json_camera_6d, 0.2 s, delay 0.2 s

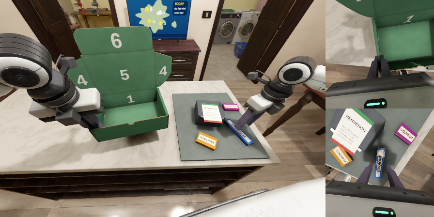R 350 69 507, -2 66 75, 93 -27 26, 52. L -225 64 397, -6 51 86, 97 -17 17, 9. Base. Head -14 46. Camera 1345, 0 -70 -72
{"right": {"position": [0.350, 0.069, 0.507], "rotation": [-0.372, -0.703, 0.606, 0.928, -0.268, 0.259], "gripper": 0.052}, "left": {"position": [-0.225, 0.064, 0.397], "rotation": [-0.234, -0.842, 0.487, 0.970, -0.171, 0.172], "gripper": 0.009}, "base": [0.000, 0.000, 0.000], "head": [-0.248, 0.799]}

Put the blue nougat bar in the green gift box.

{"right": {"position": [0.350, 0.080, 0.519], "rotation": [-0.373, -0.704, 0.604, 0.928, -0.269, 0.259], "gripper": 0.052}, "left": {"position": [-0.225, 0.063, 0.397], "rotation": [-0.235, -0.843, 0.485, 0.970, -0.173, 0.169], "gripper": 0.000}, "base": [0.000, 0.000, 0.000], "head": [-0.245, 0.799]}
